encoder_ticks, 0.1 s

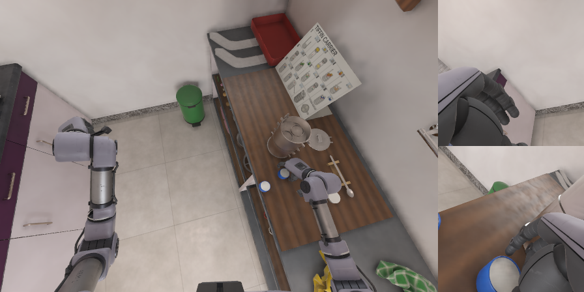R joints -17 24 109 37 -56 -24, 382 -333 47, 0 0 -100, 89 46 0, 40, tips 15 9 124, 24 84 126, 5 43 74, -11 40 66, -27 37 59. L joints 9 23 116 -13 -87 43, 499 460 295, 18 18 -97, -71 -66 -25, 32, tips 16 -23 125, 23 -71 125, 5 -70 125, -13 -71 122, -33 -72 109. Torso joints 569. Base. Camera 216 -2 856, 36 -1 -93, -3 -100 0
1860,2321,3286,2471,1410,1773,40,15,9,124,24,84,126,5,43,74,-11,40,66,-27,37,59,2145,2312,3364,1904,1063,2542,32,16,-23,125,23,-71,125,5,-70,125,-13,-71,122,-33,-72,109,569,0,0,2048

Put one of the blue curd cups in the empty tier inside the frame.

1860,2321,3286,2470,1410,1773,34,15,13,124,23,80,126,5,44,73,-11,40,66,-27,38,59,2145,2312,3364,1904,1063,2543,33,15,-23,125,23,-71,125,5,-70,125,-13,-70,122,-33,-72,109,569,0,0,2048
